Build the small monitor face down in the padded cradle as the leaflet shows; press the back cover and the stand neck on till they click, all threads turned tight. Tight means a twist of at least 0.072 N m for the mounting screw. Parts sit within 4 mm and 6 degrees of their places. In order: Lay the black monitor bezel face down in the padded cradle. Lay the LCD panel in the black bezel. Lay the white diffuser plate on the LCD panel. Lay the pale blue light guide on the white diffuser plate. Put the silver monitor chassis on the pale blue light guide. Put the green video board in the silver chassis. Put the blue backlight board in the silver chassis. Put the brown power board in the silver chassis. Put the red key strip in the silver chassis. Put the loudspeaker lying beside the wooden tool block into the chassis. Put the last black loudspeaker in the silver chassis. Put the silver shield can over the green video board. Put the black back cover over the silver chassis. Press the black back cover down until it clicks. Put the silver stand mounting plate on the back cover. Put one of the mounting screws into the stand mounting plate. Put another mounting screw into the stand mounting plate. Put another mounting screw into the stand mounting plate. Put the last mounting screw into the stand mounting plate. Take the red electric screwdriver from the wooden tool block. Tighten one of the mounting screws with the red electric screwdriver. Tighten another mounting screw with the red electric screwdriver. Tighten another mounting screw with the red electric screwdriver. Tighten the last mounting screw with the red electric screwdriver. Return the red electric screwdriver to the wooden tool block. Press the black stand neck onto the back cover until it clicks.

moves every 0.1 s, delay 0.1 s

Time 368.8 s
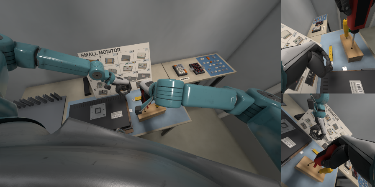C559 R508603307500600502468498595036t513521624i521572625m504573626e589569279 L479631327509594467423486438000t517461606i519449607m506456567e399543308 E516558

hold
hold
hold
Lt500501502i499497505m500500503
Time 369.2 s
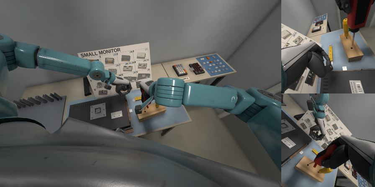C559 R508603307500600502468498595036t513521624i521572625m504573626e589569279 L480631327509594467423485438000t518460605i519449607m506456568e399543308 E516558

Lt500514514i497481516m499499521
Rt504529491m500487496 Lt494534520i497461519m498483545
Lt496544515i500456512m497450553
Lt498538505i502465501m498440537
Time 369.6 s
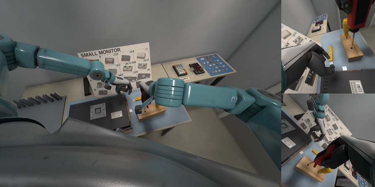C559 R508603307500600502468498595036t514521624i521572625m504573626e589569279 L480631327509594467423485438031t515482623i516421626m505452601e399543308 E516558

Lt502520499i505482497m500453514
Lt502510498i504492498m501479500
Lm501492499
R501498501
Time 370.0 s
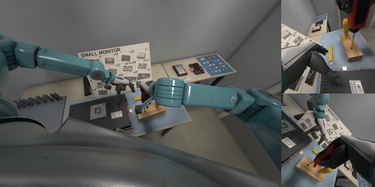C559 R508603307500600502468498595036t515521624i521572625m504572626e589569279 L480631327509594467423485438096t515511624i521395624m504396626e399543308 E516558

R502489505 Li500499500
R503478511500501500500
R506469522499502500500e501478509
R510467534e503474509
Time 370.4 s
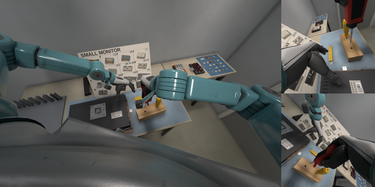C559 R509597310500600502469498595036t515521624i521572625m504572626e589567280 L480631327509594467423485438096t516513623i521394624m504394626e399543308 E516558

R515476547500502500500e505479506
R518490556500503500500e503487503
R519500560500503500500e499492503
R519504559500502500500e495495504
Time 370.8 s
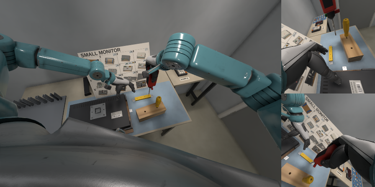C559 R516589330500600500472500596036t515521624i521572625m504572626e590559283 L479631327509594467423485438096t516513623i521394624m504394626e399543308 E516558

R515514548500502500500e493501503
R511522534e493506501
R505518518501501500500 L500500500
R502508506
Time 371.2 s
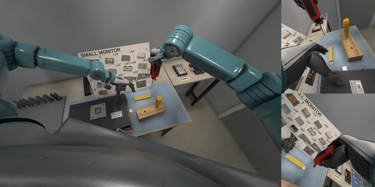C559 R522596348500600499474501597036t515521624i521572625m504572626e588558284 L480631327509594467423485438096t516513623i521394624m504394626e399543308 E516558

hold
hold
hold
hold
R499499499
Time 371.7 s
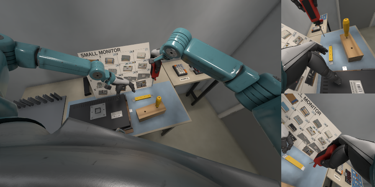C559 R522597349500600500475500597036t515521624i521572625m504572626e587559284 L480631327509594467423485438096t516513623i521394624m504394626e399543308 E516558

hold
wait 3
Rt501529491
hold
B500501500
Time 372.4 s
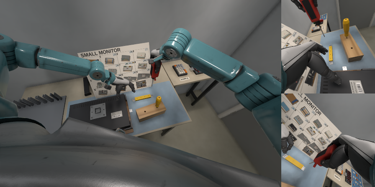C559 R521597349500600500475500597036t515521624i521572625m504572626e587559284 L480631327509594467423485438096t516513623i521394624m504394626e399543308 E516558

B497505503
B491512508
B484522513
B477531518
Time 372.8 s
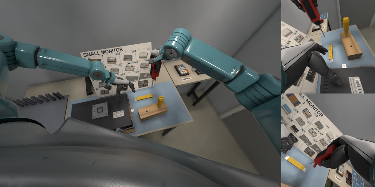C559 R521597349500600500474500597036t514521624i521572625m504572626e588559283 L479631326508594467423485438096t516513623i521394624m504394626e400543309 E516558

B471538523
B466544528
B463549530
B461551531
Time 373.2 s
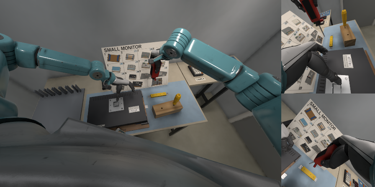C559 R521597349500600500474500597036t514521624i521572625m504572626e591559284 L479631327508594467423485438096t516513623i521394624m504394626e403543310 E516558

B461552532
B461551532
B463548530
B467543527
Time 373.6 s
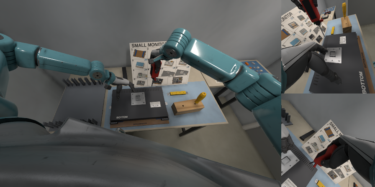C559 R521597349500600500475500597036t514521624i521572625m504572626e591559284 L480631327509594467423485438096t516513623i521394624m504394626e403543310 E516558

B472538524
B477531519
B483523514
B490513508
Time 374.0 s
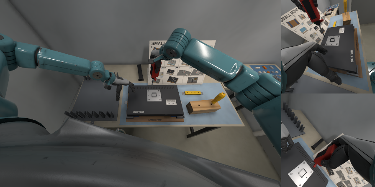C559 R522597349501600500475500597036t514521624i521572625m504572626e590559284 L480631327509594467423486438096t516513623i521394624m504394626e402543309 E516558

hold
hold
hold
hold
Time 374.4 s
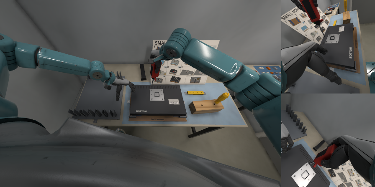C559 R521597349500600500475500597036t514521624i521572625m504572626e587559283 L479631327509594467423485438096t516513623i521394624m504394626e398543308 E516558

hold
hold
hold
hold
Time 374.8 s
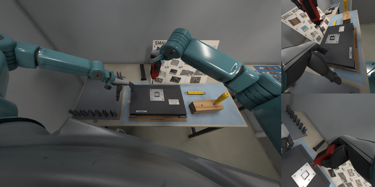C559 R521597349500600500475500597036t514521624i521572625m504572626e587559284 L480631327509594467423485438096t516513623i521394624m504394626e399543308 E516558

hold
hold
hold
hold
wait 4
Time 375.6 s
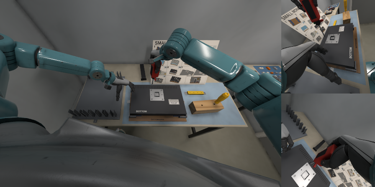C559 R521597349500600500475500597036t514521624i521572625m504572626e587559284 L480631327509594467423485438096t516513623i521394624m504394626e399543308 E516558

hold
hold
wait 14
R500513500 L507505503505498500500t499490501i500509501m500505499
R500526501 L516510507510495500500
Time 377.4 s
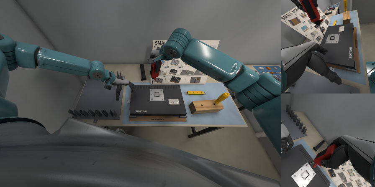C559 R521597349500600500475500597036t514521624i521572625m504572626e587559284 L480631327509594467423485438096t516513623i521394624m504394626e399543308 E516558

R501524500 L525515510515493499500i500508501m500504500e507535499
R501512500 L530517513518491499500t500494500i500505500m500506500e509547495
R500506500 L532520515520490499500t500493500i500506500m500506500
L535522517523489498500t500493500
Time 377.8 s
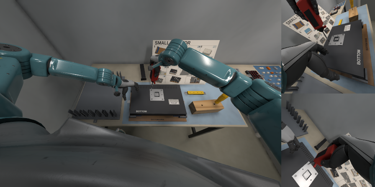C559 R521605349500600500474500597036t514521624i521572625m504572626e587564282 L489637331511598486429498430085t515502624i521404625m505400625e402555308 E516558

L534523516522489498500t500493500i500505500m500505500
R500499500 L522519510515493498500t500493500i500505500m500506500
L509512504507497499500t500494500i500506500
L502506501t500494500i500505500m500505500
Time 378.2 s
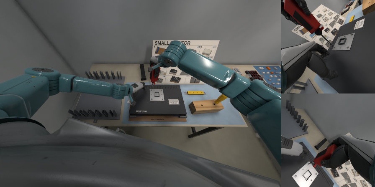C559 R521606349500600500475500597036t514521624i521572625m504572626e587564282 L501646338513598514439519423070t515494624i521411625m505407625e412575305 E516558

Lt500495500i500505500m500505500
Lt500496500i500505500m500505500
Lt500496500i500505500m500505500
Lt500496500i500505500m499505500
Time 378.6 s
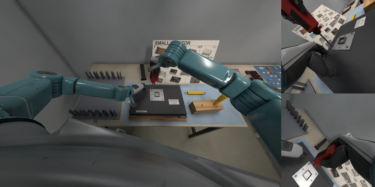C559 R521606349500600500475500597036t514521624i521572625m504572626e587564282 L502647339513598516439521423057t515487624i521417625m505413625e414576305 E516558

Li500505500m499505500
Rt503528492 Lt500497500i500505500m500505500
R501499500 Lt500497500i500505500m500505500
Lt500497500i500505500m500505500
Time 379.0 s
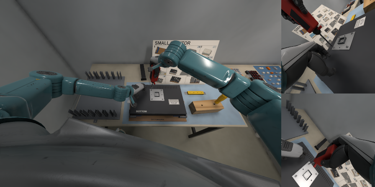C559 R521606349500600500475500597036t514521624i521572625m504572626e587564282 L502647339513598516439521423048t515484624i521423625m504419625e414576305 E516558

Lt500497500i500505500m500505500
Lt500497500i500505500m500505500
Lt500497500i500505500m500505500
Lt500497500i500505500m500504500
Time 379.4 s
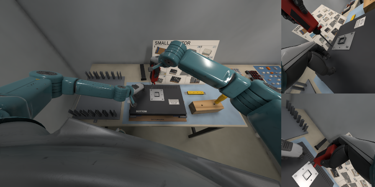C559 R522607349500600500475500597036t515521624i521572625m504572626e587564282 L502647339513598516439521423038t515480624i521429625m504425625e413576305 E516558

Lt500496500i500505500m500504500
Li500505500m500504500
Lt500496500i500505500m500504500
Lt500496500i500505500m500504500
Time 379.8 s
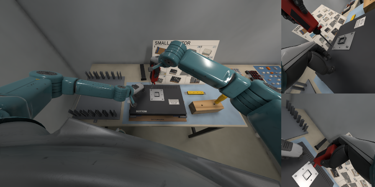C559 R522607349500600500475500597036t515521624i521572625m504572626e587564282 L502647339513598516439521423029t515477624i521436625m504430625e413576305 E516558

Lt500496500i500505500m500504500
Lt500496500i500505500m500504500
Lt500496500i500505500m500504500
Lt500496500i500505500m500504500
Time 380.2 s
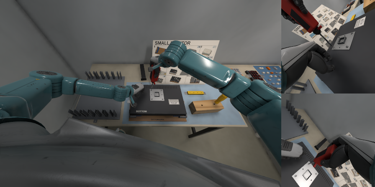C559 R522607349500600500475500597036t515521624i521572625m504572626e587564282 L502647339513598516439521423019t515472624i521441625m504435625e413576305 E516558

Lt500496500i500506500m500504500
Rt501528491m501487495 Lt500496500i500505500m500505500
Lt500496500m500505500
Lt500496500m500505500
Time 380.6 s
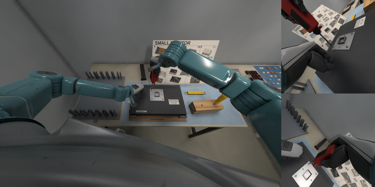C559 R522607349500600500475500597036t515521624i521572625m504572626e587564282 L502647339513598516439521423009t515468624i521447626m504440625e413576305 E516558

Lt500496500m500505500
Lt500496500m500505500
R499500501 L500503500t500495500m500505500
R498501502 L500505500t500495500
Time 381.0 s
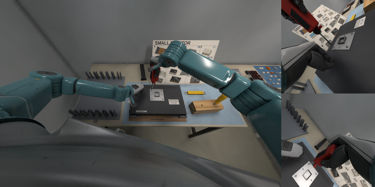C559 R522607349500600500475500597036t515521624i521571625m504572626e587564282 L502647339513598516439521423001t515463624i521449626m504446625e413576305 E516558

R498502502499500499500 L500507500t500495500
R499501501 L500508500t500498499i500502499
L500507499t500494498i500505498m500502499
R500499500 L500506499t500496498i500504498
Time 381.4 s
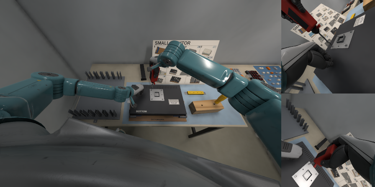C559 R521607350501600499474501597036t515521624i521571625m504572626e585564282 L502650339513598516439521423000t515459625i521448626m504449625e414578304 E516558

L500507500t501494498i500505498m500502499
hold
L500507501
L500507501
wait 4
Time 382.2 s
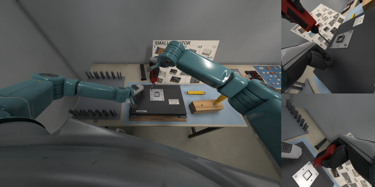C559 R521607350501600499475501597036t515521624i521571625m504572626e586564283 L502650339513598516439521423000t514458623i522449625m504450625e414578304 E516558

R501500502
hold
R501500502
hold
Lt501496499
hold
R500500501
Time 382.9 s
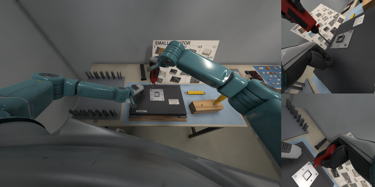C559 R521608350501600499475501597036t515521624i521571625m504572626e586564283 L502650339513598516439521423000t514458623i522449625m504450625e414578304 E516558

R500502501501500500500
R500504500
R500506500 Li499504499
R500507501
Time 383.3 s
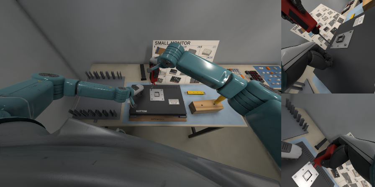C559 R521609350501600500475500597036t515521624i521571625m504572626e586565283 L502650339513598516439521423000t514458623i522449625m504450625e414578304 E516558

R500508501
R501508501
R501510501 Li500504498
R502511501
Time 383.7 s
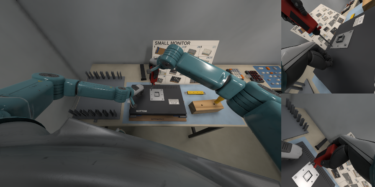C559 R521610351501600501474499597036t514520624i521571625m504572625e585566283 L502651339513598516439521423000t514458623i521449626m504450625e414578305 E516558

hold
hold
R502511500t504529492m500488496
hold
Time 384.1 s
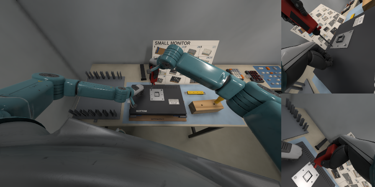C559 R521610351501600501474499597036t513520624i521571625m504572625e585566283 L502651339513598516439521423000t514458623i522449625m504450625e415578305 E516558

hold
hold
Lt501497499
hold
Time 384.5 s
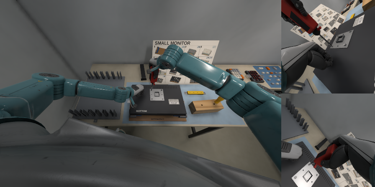C559 R521610351501600501474499597036t514520624i521571625m504571625e585566283 L502651339513598516439521423000t514458623i522449625m504450625e415578305 E516558

hold
hold
hold
R501510500 Lt501497499
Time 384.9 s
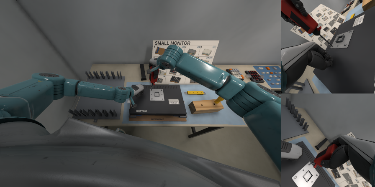C559 R521611351501600501474499597036t514520624i521571625m504571625e585566283 L502651339513598516439521423000t514458623i522449625m504450625e415578305 E516558

hold
R502510500 Li500503499
R502510500
hold
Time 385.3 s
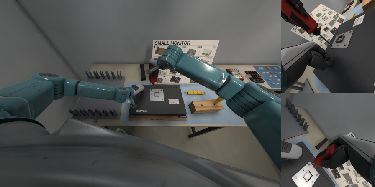C559 R521611351501600501474499597036t514520624i521571625m504571625e585566283 L502651339513598516439521423000t514458623i522449625m504450625e415578305 E516558

Lt501497499
hold
R502511500
hold
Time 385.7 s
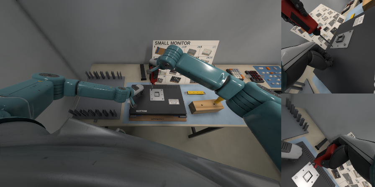C559 R521611351501600501474499597036t514520624i521571625m504571625e585566283 L502651339513598516439521423000t514458623i522449625m504450625e415578305 E516558

hold
hold
Rt509529492
Rt514529492 Li499504499
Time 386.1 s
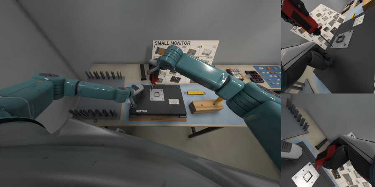C559 R521611351501600501473499596035t504521623i521568625m505574625e585567282 L502651339513598516439521423000t514458623i522449625m504450625e415578305 E516558

Rt520530493i499487496
Rt525531493m499485496
hold
Rt527532492
hold
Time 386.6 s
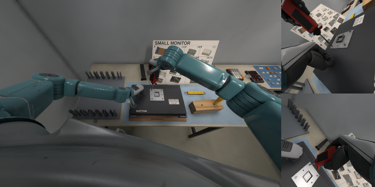C559 R521611351501600502472499596035t501520623i522566624m506573625e585567282 L502651339513598516439521423000t514458623i522449626m504450625e415578305 E516558

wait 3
R502508500
R502506500
R502503500t526533491m498486496
R502501500499502500500
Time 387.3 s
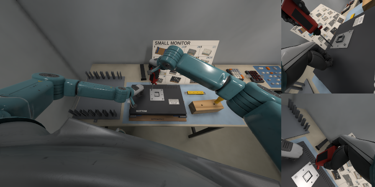C559 R521611351501600501472499596035t502520623i522566624m506573625e585567282 L502651339513598516439521423000t514458623i522449626m504450625e414578305 E516558

R502500501499497500500
R501500501499491500500
R501500500500486500500
R500500500500484500500
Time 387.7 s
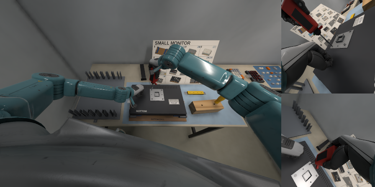C559 R521611350501600500463500593036t507520624i522568624m505573625e587566282 L502651339513598516439521423000t514458623i522450626m504450625e414578304 E516558

R500500500500484501500t520532490i498485495e506494500
R500500500500484501500
R499499500500485500500
R499498500500487500500t514532490m499489497
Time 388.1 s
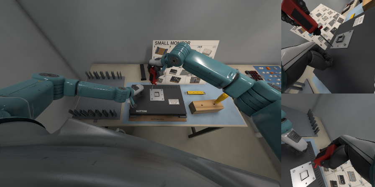C559 R521611350500600501440500580036t516519624i521570625m504571625e589564282 L502651339513598516439521423000t514458623i522450626m504450625e414578304 E516558

R499497501500489500500
R500496501500490501500
R500495501500493501500t507531490i500482495m501492497
R500494501500496500500
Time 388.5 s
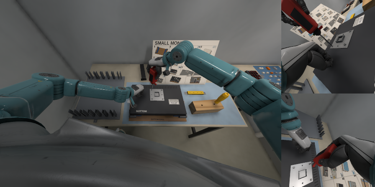C559 R521611349501600501426500567035t523520625i520571625m502570625e589563282 L502651339513598516439521423000t514458623i522450626m504450625e414578304 E516558

R499489501t503530491
R501483501500502501500
R511469501500513501500t494529491m501491497
R526471500499525499500
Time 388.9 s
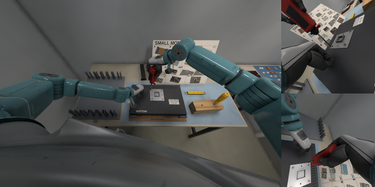C559 R521606350500600502424499565034t527522624i520572625m503569625e589561282 L502651339513598516439521423000t514458623i522450626m504450625e414578304 E516558

R538484503500533499500
R544504503499536500500
R535519502499529500500
R520523501500519500500t500529491m501489496e506510493
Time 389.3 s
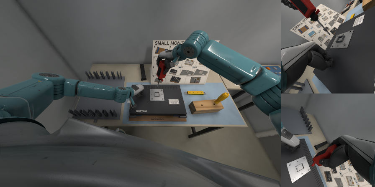C559 R535600350501600501458500591035t520521625i520572625m503571625e598559279 L502651339513598516439521423000t514458623i522450626m504450625e414578304 E516558

R508517501500510500500e502506497
R503507501
Rt502529491 Li499503499
hold
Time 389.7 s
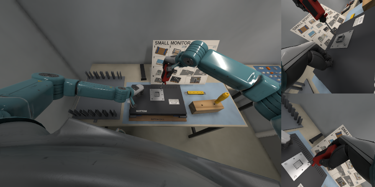C559 R540607350501600501475499597035t520521625i520572625m504571625e600562277 L502650339513598516439521423000t514458623i522450626m504450625e414578304 E516558

Lt501497499
hold
R500501501500499498500
R500502502500499495500
